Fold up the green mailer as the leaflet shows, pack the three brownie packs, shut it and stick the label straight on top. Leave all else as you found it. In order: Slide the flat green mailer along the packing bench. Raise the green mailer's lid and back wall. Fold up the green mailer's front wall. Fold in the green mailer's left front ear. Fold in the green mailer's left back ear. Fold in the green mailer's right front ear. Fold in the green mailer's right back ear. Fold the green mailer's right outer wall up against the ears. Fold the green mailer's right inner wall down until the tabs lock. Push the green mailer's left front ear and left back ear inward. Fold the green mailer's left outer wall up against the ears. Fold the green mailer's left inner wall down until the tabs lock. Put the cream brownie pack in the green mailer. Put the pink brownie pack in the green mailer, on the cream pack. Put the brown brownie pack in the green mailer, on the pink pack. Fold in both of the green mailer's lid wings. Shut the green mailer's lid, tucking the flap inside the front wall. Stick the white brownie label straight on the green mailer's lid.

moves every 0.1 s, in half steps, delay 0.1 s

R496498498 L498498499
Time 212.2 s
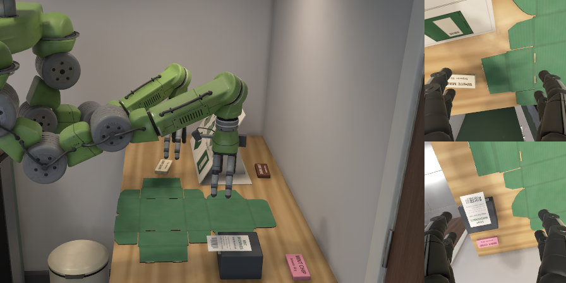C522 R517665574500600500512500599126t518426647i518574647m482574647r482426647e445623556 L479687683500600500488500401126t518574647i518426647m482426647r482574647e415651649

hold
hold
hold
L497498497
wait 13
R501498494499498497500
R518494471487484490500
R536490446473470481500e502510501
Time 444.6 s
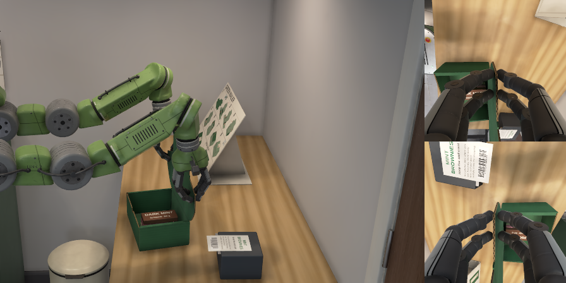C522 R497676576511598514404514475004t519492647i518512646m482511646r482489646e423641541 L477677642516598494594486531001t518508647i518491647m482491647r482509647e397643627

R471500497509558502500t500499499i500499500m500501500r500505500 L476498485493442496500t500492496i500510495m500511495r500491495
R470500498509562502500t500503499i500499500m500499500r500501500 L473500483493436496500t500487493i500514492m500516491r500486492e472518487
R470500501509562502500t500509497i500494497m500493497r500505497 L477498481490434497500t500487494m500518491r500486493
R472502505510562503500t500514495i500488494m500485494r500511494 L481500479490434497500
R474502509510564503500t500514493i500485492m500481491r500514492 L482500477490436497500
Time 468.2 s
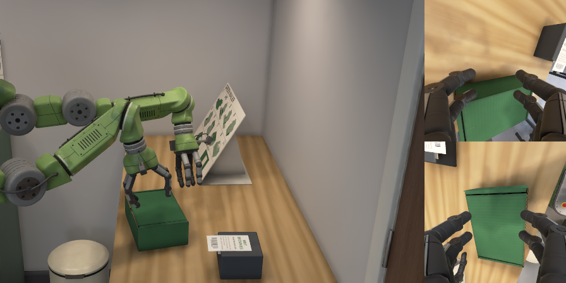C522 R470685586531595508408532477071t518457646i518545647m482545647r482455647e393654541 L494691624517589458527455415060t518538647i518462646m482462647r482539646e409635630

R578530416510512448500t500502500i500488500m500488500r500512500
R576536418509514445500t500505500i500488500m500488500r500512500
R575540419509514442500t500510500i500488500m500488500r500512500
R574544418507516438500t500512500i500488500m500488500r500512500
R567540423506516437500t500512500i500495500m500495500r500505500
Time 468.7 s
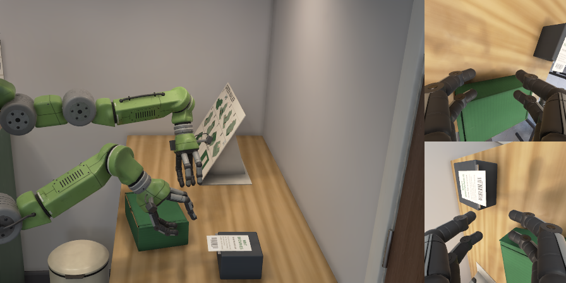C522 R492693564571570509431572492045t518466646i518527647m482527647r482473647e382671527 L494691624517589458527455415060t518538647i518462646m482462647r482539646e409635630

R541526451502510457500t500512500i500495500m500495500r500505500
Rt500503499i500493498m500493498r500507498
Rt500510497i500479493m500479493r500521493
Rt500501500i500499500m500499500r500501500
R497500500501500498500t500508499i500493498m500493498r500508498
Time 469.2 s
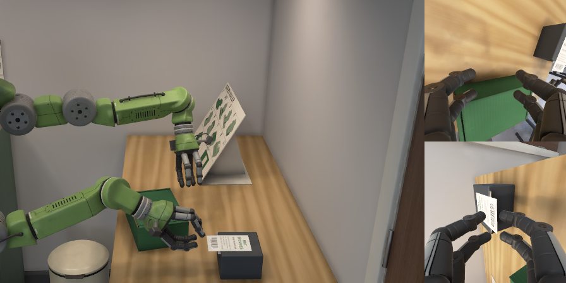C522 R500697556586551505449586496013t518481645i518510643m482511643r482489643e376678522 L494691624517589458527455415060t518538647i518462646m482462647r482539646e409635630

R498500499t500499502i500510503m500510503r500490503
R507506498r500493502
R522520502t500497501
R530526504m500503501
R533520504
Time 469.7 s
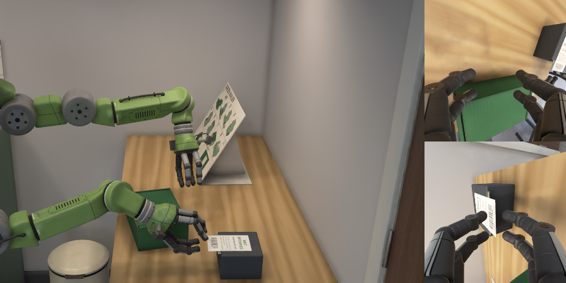C522 R503700556586550505450586497023t518481646i518519646m482519646r482481646e377678523 L494691624517589458527455415060t518538647i518462646m482462647r482539646e409635630

R533510501
R533502501
R526498501
hold
hold
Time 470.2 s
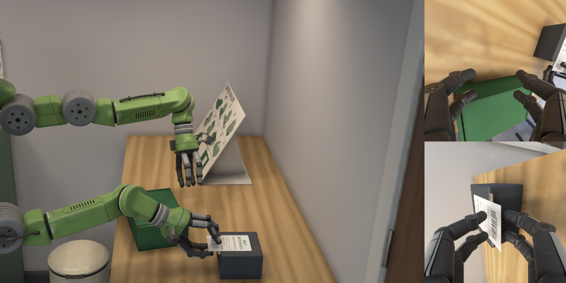C522 R511703557586550505450586497023t518480646i518520646m482520646r482481646e385677525 L494691624517589458527455415060t518538647i518462646m482462647r482539646e409635630

hold
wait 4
R497496500t500504500i500496500m500496500r500504500
hold
Rt500504500i500496500m500495500r500504500
Rt500504500i500496500m500495500r500504500
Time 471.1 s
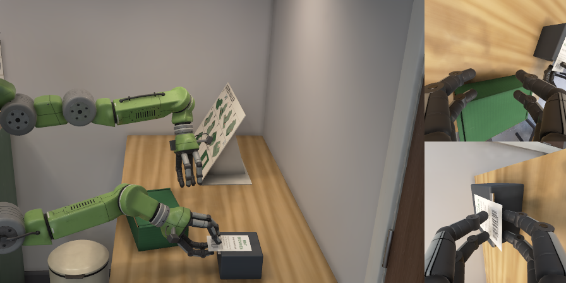C522 R511702557586550505450586497018t518483646i518517646m482517646r482483646e385677525 L494691624517589458527455415060t518538647i518462646m482462647r482539646e409635630

Rt500504500i500496500m500495500r500504500
Rt500504500i500496500m500495500r500505500
Rt500504500i500496500m500495500r500505500
Rt500504500i500496500m500495500r500505500
Rt500504500i500496500m500495500r500505500
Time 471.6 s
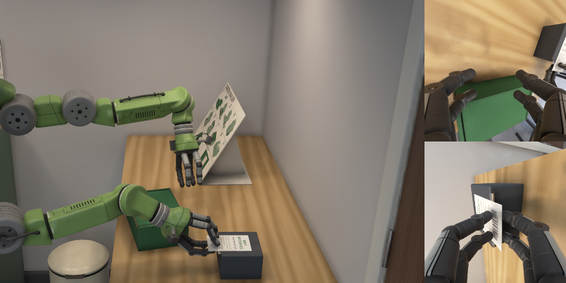C522 R511702557586550505450586497006t518490646i518512646m482510647r482489646e385677525 L494691624517589458527455415060t518538647i518462646m482462647r482539646e409635630

Rt500504500i500496500m500495500r500505500
Rt500499500i500496500r500500499
Rt500501500i500498500m500497499r500503499
Rt500505497i500494497m500493496r500508496
Rt500510496i500491495m500489494r500514494
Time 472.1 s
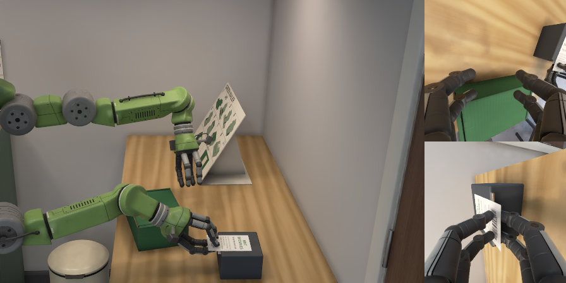C522 R511702557586550505450586497001t518491647i518508647m482507647r482491647e385677525 L494691624517589458527455415060t518538647i518462646m482462647r482539646e409635630

Rt500510495i500489494m500487493r500515493
R498502499m500488494
Rt500509496
hold
hold
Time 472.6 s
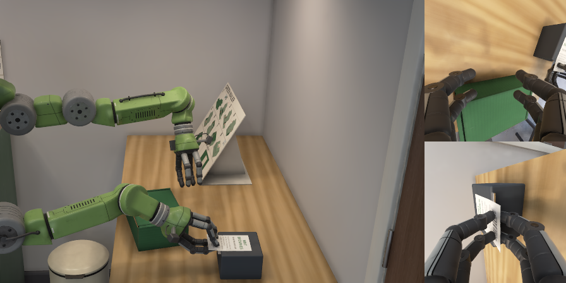C522 R511702557587550505450587497000t518493646i518506645m482506646r482493646e385677525 L494691624517589458527455415060t518538647i518462646m482462647r482539646e409635630

hold
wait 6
R494490498
R491478498
R486468498
R481456497
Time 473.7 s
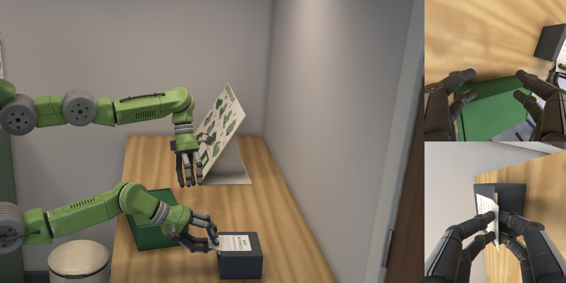C522 R511700557586550505450587497000t518494646i518506645m482506646r482494646e385676525 L494691624517589458527455415060t518538647i518462646m482462647r482539646e409635630

R481446497
R481442497
R477438499
R477436499
R483456499
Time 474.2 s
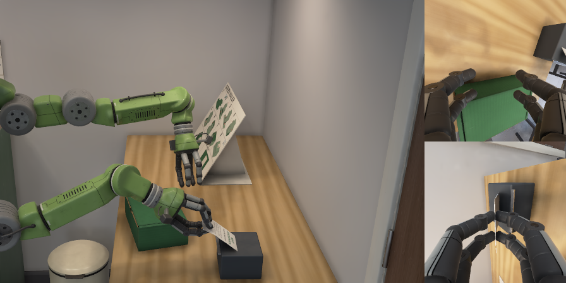C522 R506687557586550505450587497000t518494646i518506645m482506646r482494646e383675525 L494691624517589458527455415060t518538647i518462646m482462647r482539646e409635630

R493482499
hold
hold
hold
hold
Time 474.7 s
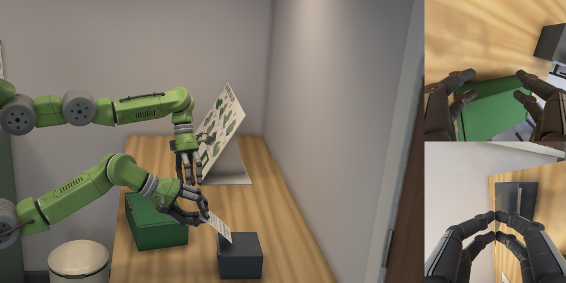C522 R504681557586550505450586497000t518494646i518506645m482506646r482494646e382674525 L494691624517589458527455415060t518538647i518462646m482462647r482539646e409635630

hold
R456496537500494500500 L485474472512506505500t500494500i500505500m500506500r500494500
R416494576499486502500 L475450445524512509500t500489500i500511500m500511500r500489500
R397492592499484502500 L473442438531514510500t500488500i500512500m500512500r500488500
R399492593500482503500 L478450445534514510500t500488500i500512500m500512500r500488500
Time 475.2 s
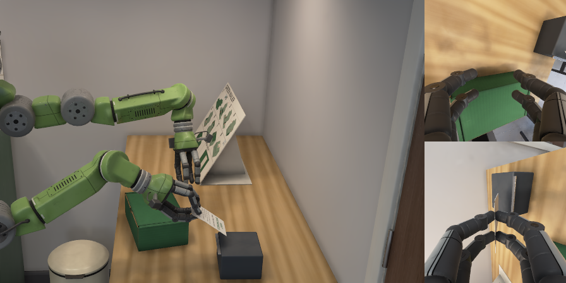C522 R496681565586551509450586494000t518494646i518506645m482506646r482494646e377675525 L492687619512593465525463411049t518532647i518467646m482467647r482534646e408633626

R402496593500482503500 L486462454532516508500t500488500i500512500m500512500r500488500
R402496595500482503500 L489474457531516510500t500488500i500511500m500512500r500489500
R402496595500482503500 L485486456531514510500t500495500i500505500m500506500r500490500
R407496589500484503500 L480492455530514507500t500496500i500505500m500505500r500495500
R438496555500490503500 L486494470519508503500t500498499i500502499m500503499r500499499
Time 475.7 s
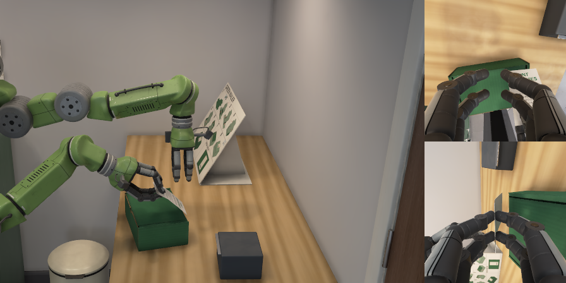C522 R470680590582552522450585486000t518494646i518506645m482506646r482494646e368675525 L487678608501600492514492401015t518515647i518483646m482484647r482516646e410625613

L492496488507504501500t500493497i500509497m500510496r500493497
Lt500499500i500501500m500502500r500499500
R502500501500498500500 Lt500497499i500505498m500505498r500494498
L500500500t500494498i500509497m500509497r500490497
R497498500 Lt500502501i500498501m500497501r500502501
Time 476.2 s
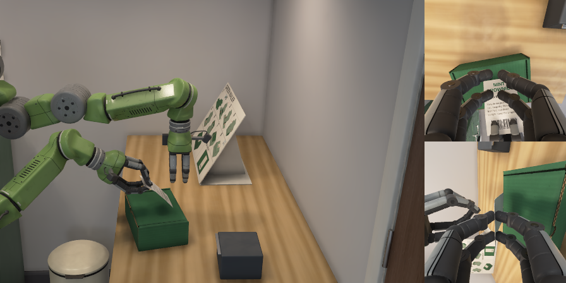C522 R463679597581553525449585484000t518494646i518506645m482506646r482494646e367675525 L486678604500600500510500400006t518511645i518489645m482490645r482511645e409625609

Lt500505502i500495503r500505503
hold
R497514500 L491506498m500497501
R498538499 L484522494
R497554497 L478534492
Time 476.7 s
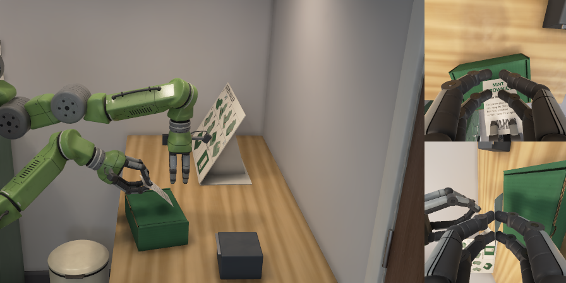C522 R462680597581553526450585484000t518494646i518506645m482506646r482494646e367675525 L486678604500600500510500400009t518513646i518487647m482488646r482512647e409625609

R494554498 L476532491
R491550498 L478530492
R490544497 L480526493
R493532496 L485518496
R496516499 L491508498
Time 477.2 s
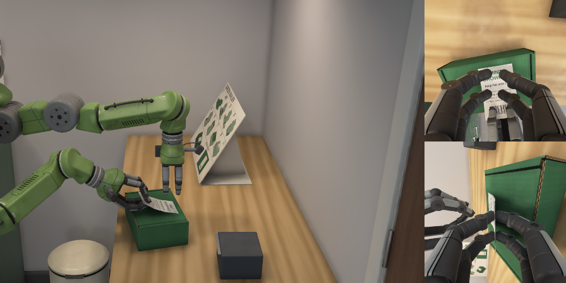C522 R461694597581553526450585484000t518494646i518506645m482506646r482494646e364678521 L480687602500600500510500400009t518513646i518487647m482487646r482512647e404632608

hold
Ri500490496m500489496
hold
hold
hold
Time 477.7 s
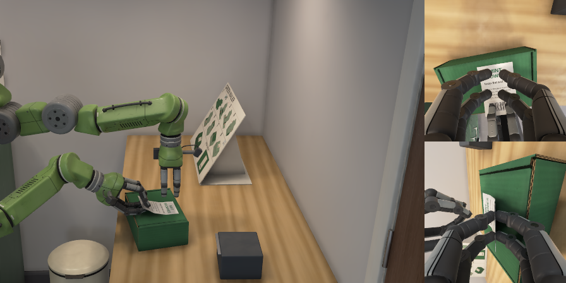C522 R461696596581553526450585484000t518494646i518506645m482506646r482494646e364678521 L480688602500600500510500400009t518513646i518487647m482487646r482512647e403633608

L497498503
hold
hold
hold
Rt500504498i500495498m500494498r500506498e502498501 L488526495e493526499
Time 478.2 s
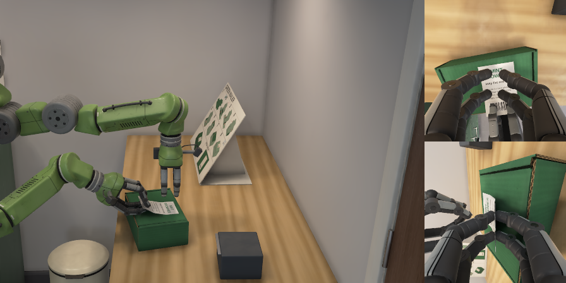C522 R461696596581553526450585484000t518494646i518506645m482506646r482494646e364678521 L480688602500600500510500400009t518513646i518487647m482487646r482512647e403633608

Rt500501500i500499500m500499500r500501500 L478552492
Rt500499500i500501500m500501500r500499500 L480556493
Rt500498500i500502500m500502500r500499500 L488542495
Rt500498499i500502499m500503499r500498499 L494536498
Rt500497500i500503500m500502499r500497500 L497534500
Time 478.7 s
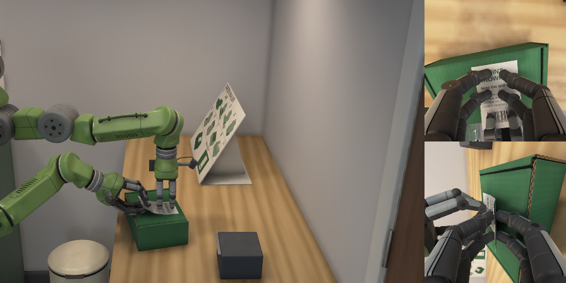C522 R461696596581553526450585484000t518492646i518508646m482508647r482492647e364678521 L477698601500600500510500400009t518513646i518487647m482487646r482511646e400640608

Rt500494500i500505500m500503498r500494500 L497530500r500503501
Lm500499501
Ri500503501r500496500 Lr500504502
Rm500501500
Lt500499500i500502500m500502500r500498500
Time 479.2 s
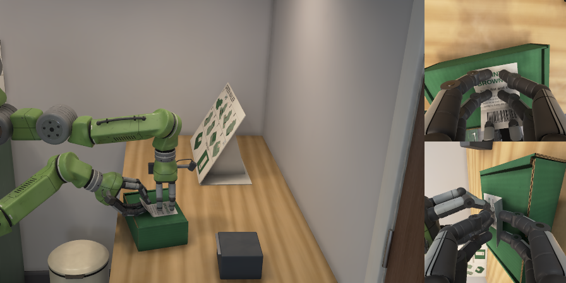C522 R460695596581553526450585484012t518486646i518513646m482514646r482487646e364678521 L477699601502600500510500400009t518512646i518487646m482488646r482512646e400641608

Ri500501500 Lt500496498i500507497m500507497r500493497
Lt500495498i500508497m500508497r500492497
R507504501 Lt500495499i500508498m500508497r500492497
Lt501495499i500507498m500507497r500493497
Li500505498
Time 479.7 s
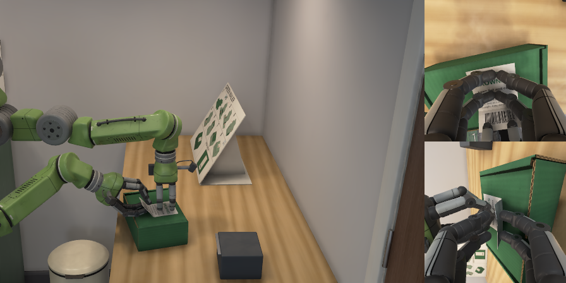C522 R461696596581553526450585484012t518486646i518514646m482515646r482486646e364678521 L477700600502600500509499400000t518509643i518494643m482493644r482506644e399642608

Lt500497500i500503499m500505498r500495498
Lt500498501i500501500m500504499r500496499
R500502503 Lt500499501i500500501m500502500r500498500
R492498501i500502501 Lt500500501
R481496497 Lt500500501i500499500m500501500r500499500
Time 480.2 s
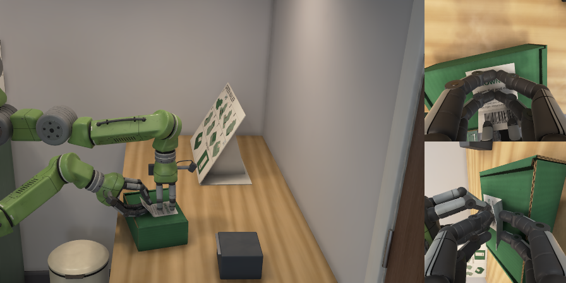C522 R461696596581553526450585484012t518486646i518513646m482514646r482486646e364678521 L477700600502600499509499400000t518508643i518495643m482494644r482506644e399642608

R477494494i500503501 Lt500501502i500497501m500499501r500501501
R477492494 Lt500502502i500496501m500498501r500502501
R477492494i500501500 Li500496502r500503501
R478492495i500499499 Lt500502502i500496502m500497502
R485496496
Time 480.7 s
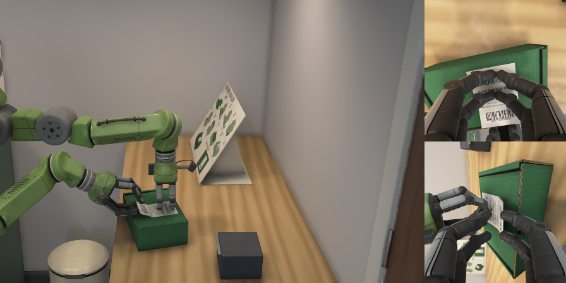C522 R455694594581553526450585484014t518486646i518516647m482514646r482486646e361678518 L477700600502600499509499400000t518509644i518493644m482493644r482507644e399642608

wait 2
Lt500503502i500496502r500503502
Lm500496502
Li500495502
R500500503
R499502504 Lm500495502r500504502
hold
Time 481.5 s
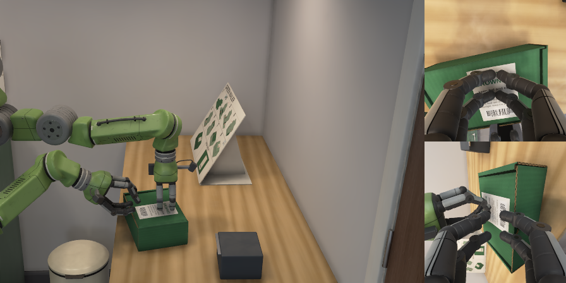C522 R453693594581553526450585484013t518486646i518514646m482514646r482486646e360678516 L477699600502600500509499400000t518509644i518493644m482493644r482508645e399641608

Lt500503502i500495502
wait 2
R483494496 L492504506
R462488489 L486486504
R453484487 L467482493
R453482487 L447484482t500502501i500498501m500498501r500502501
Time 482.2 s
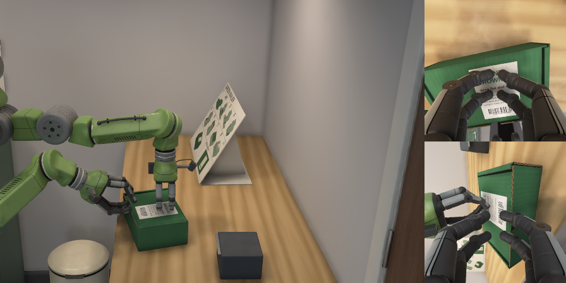C522 R450693593581553526449585484013t518486646i518514646m482514646r482486646e358678514 L476699601500600500510500400006t518511646i518489646m482489646r482511646e399641608

R458480488 L440498481r500501500
R471486491 L455506486m500499500r500501500
hold
hold
R502502501 L502500501
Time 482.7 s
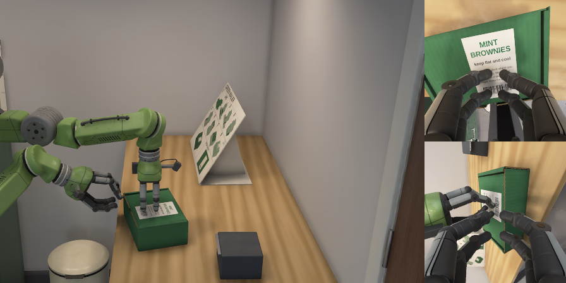C522 R441689590581553526450585484013t518486646i518514646m482514646r482486646e356677509 L465698598501600500510500400010t518513647i518487647m482487647r482513647e389643607

hold
hold
R490494497 L491498498
R487492494 L490502497
R484492494 L491518498
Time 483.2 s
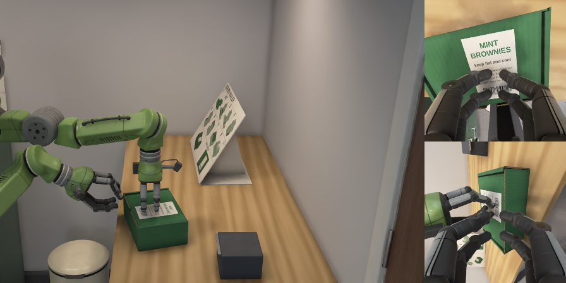C522 R441689590581553526450585484013t518486646i518514646m482514646r482486646e356676509 L465698598500600500510500400010t518513647i518487647m482487646r482513647e389643607

R485494496 L496530499
L497526500
hold
hold
L497518500i500499501
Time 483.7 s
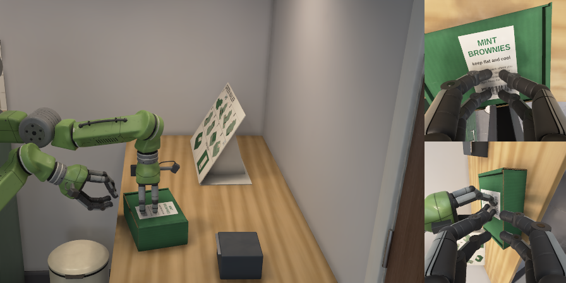C522 R438687589581553526450585484013t518486646i518514646m482514646r482486646e355676507 L465699597502600500510500400009t518512646i518487646m482487646r482513646e388644607

R503500500 L500488503t501501501
L509448505
L531412510
L542406515500500500500
L532438511i500501500
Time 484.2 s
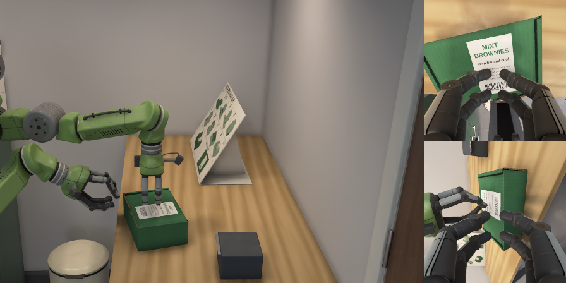C522 R439688589581553526449585484013t518486646i518514646m482514646r482486646e355676507 L468690598500600500510500400011t519513647i518486647m482487646r482513647e391638607

Lt499500500
hold
hold
hold
hold
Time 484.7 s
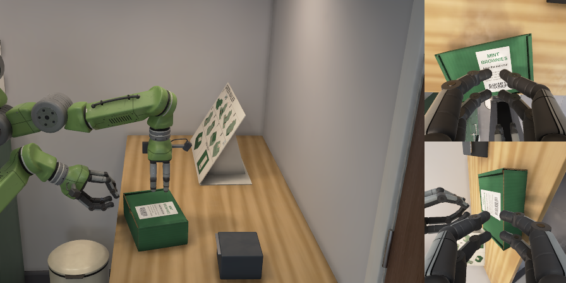C522 R439688589581553526450585484013t518486646i518514646m482514646r482486646e355676507 L472683600500600500510500400010t518513647i518487647m482487646r482513647e396632607

R496498499
hold
R496498499
L497498500
hold
hold
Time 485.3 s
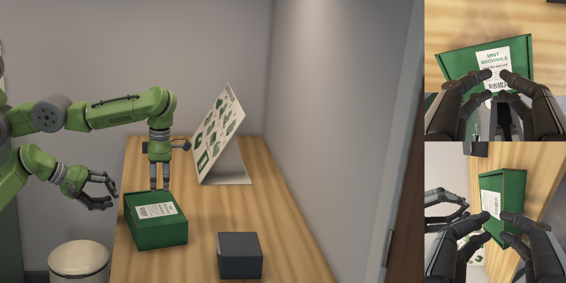C522 R438687589581553526450585484013t518486646i518514646m482514646r482486646e355676507 L472683600500600500510500400010t518513647i518487647m482487646r482513647e396632607

R499494492t500494500i500506500m500506500r500494500 L492498516t500504500i500495500m500495500r500505500
R501490483t500488500i500512500m500512500r500488500 L487494531t500510500i500489500m500489500r500510500
R502488478t500485500i500515500m500515500r500485500 L485494540t500515500i500485500m500485500r500515500
R502486478 L485492540t500513500i500487500m500487500r500513500e492506516
R501488480 L484494538e492508516
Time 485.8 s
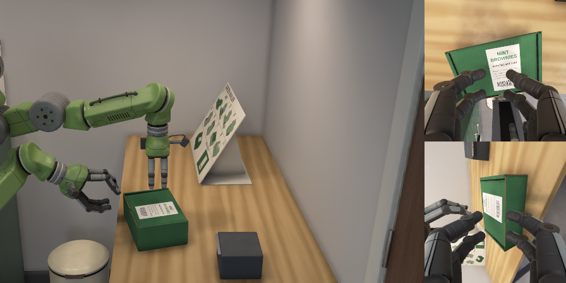C522 R439685586581553526449585484039t518472646i518527646m482527646r482473646e354675505 L470682606500600500510500400034t518526647i518476647m482475646r482524647e394632610

R501488480e495498496 L485494540i500496500r500504500e493512515
R504486480e491492489 L486492538e494510516
R503488481e491492489 L486494535e494508513
R500492487e494494495 L489494522e496502507
Re498500499 Le500500503
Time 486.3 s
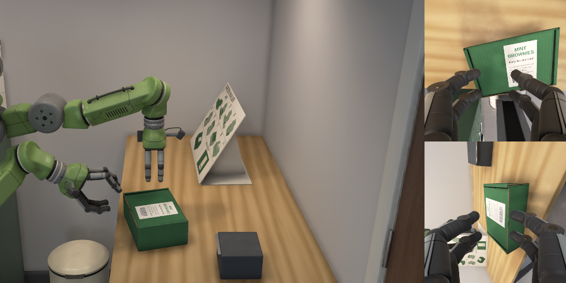C522 R440683581581553526449585484045t518469646i518531646m482530646r482470646e351674502 L467680616501600500510500400045t518531647i518470647m482470646r482530647e391635614

hold
hold
hold
hold
hold
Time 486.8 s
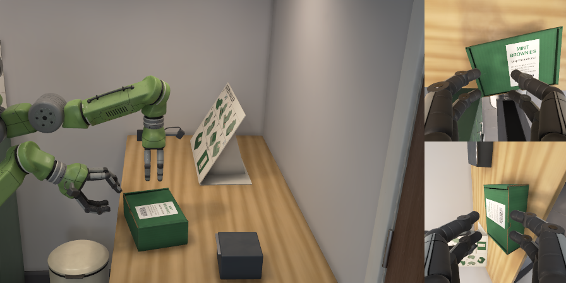C522 R440682580581553526450585484046t518469646i518531646m482530646r482470646e351674502 L466680617500600500510500400045t518531647i518470647m482470646r482530647e391635614

hold
hold
hold
hold
hold
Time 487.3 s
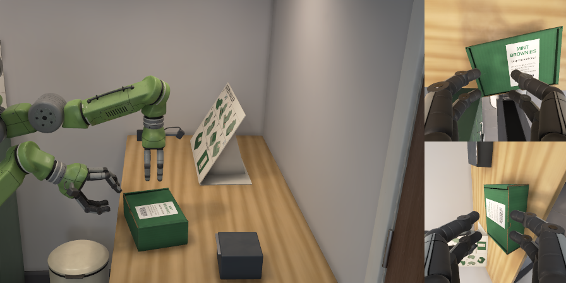C522 R440682580581553526450585484046t518469646i518531646m482530646r482470646e351674502 L466680616500600500510500400045t518531647i518470647m482470646r482530647e391635614

done
